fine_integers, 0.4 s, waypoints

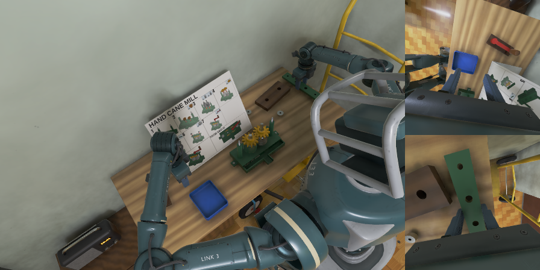R 558 -442 31, 0 -1 -100, 1 -100 1, 40. L 399 330 256, 0 0 -100, 100 3 0, 52. Base. Camera -23 404 1053, 53 -23 -82, -57 -81 -14
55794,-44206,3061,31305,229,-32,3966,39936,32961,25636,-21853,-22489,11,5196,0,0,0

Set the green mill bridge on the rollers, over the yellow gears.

54136,-35963,16962,30931,5175,-58,137,39864,33009,25611,-21872,-22492,11,5197,-3,4,0
